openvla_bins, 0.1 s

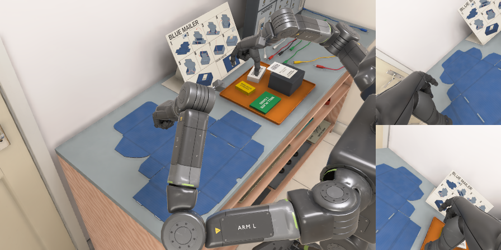R 200 -204 1203, 0 72 69, -78 -44 45, 55, tips 15 -2 124, 15 93 125, 6 44 74, -10 40 66, -21 39 60. L -41 15 994, 0 71 70, 68 52 -52, 56, tips 15 2 125, 15 -95 126, 6 -43 74, -10 -40 66, -21 -39 60. Base. Camera 952, 0 -72 -69

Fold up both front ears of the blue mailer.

128 128 128 128 128 128 104 128 131 123 128 124 121 128 128 128 128 128 128 128 128 128 131 136 130 129 139 136 118 128 126 126 128 130 124 128 128 128 128 128 128 128 128 128 128 128 128
